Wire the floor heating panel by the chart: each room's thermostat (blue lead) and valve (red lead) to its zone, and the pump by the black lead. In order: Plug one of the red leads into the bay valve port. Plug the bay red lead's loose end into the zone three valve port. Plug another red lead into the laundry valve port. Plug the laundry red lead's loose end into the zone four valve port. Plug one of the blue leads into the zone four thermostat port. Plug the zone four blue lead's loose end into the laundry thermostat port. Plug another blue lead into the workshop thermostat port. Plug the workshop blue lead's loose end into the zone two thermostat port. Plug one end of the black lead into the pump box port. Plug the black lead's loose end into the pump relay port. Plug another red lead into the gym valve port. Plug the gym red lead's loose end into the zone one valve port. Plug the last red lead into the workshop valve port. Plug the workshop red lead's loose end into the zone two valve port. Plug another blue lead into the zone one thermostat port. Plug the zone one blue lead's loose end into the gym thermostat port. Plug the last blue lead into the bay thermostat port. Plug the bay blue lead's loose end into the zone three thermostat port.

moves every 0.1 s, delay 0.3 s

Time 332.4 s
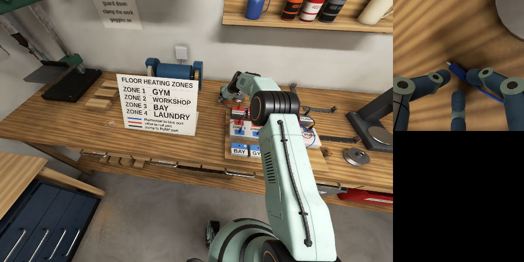C556 R545660429482585549529552420024t500480647i517510647m483510647e556573317

hold
Rm500502501
Ri500503501m500503501
Ri501504501m499504501
Ri491497501m509497501
Ri485493494m515493494
Rm513494494
Ri495499497m505498497
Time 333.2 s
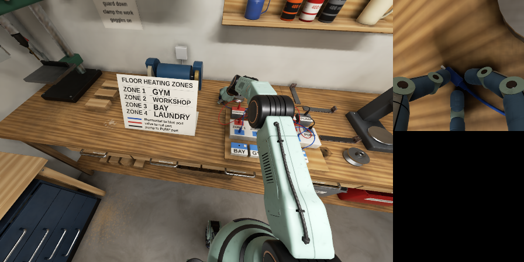C555 R545664430481585550530553421022t500480647i517508646m483508646e556578319

Ri496502499m504501499
Rm504502499
Rt500499500i495500499m505500499
hold
hold
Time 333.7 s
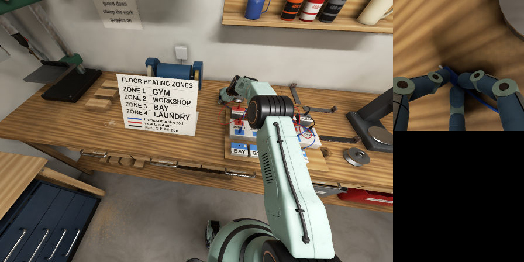C556 R545665430481585550530553421010t500480647i509503644m491503644e556578319

Ri493498497
Ri491497496
Ri490497495
Ri491498496
R500500500m506500498
